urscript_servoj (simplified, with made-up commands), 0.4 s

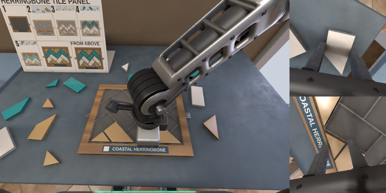R joints 114 6 -117 128 -84 57 26, 243 -8 41, 0 0 -100, 100 -2 0, 39. L joints 87 114 -99 105 88 -77 2, 220 567 26, 0 0 -100, -18 98 0, 47. Torso joints 361. Base. Head 0 53. Camera 115 0 406, 61 0 -80, 0 -100 0
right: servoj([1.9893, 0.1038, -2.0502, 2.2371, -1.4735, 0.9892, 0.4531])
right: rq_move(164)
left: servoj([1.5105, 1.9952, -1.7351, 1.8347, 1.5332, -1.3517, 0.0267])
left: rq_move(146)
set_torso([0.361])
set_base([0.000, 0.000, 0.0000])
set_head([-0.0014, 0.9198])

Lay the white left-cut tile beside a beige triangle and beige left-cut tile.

right: servoj([2.0183, 0.2335, -2.0517, 2.1850, -1.4122, 1.0070, 0.4836])
right: rq_move(90)
left: servoj([1.5005, 1.9839, -1.6143, 1.9270, 1.5538, -1.4658, -0.1421])
left: rq_move(170)
set_base([0.000, 0.000, 0.0002])
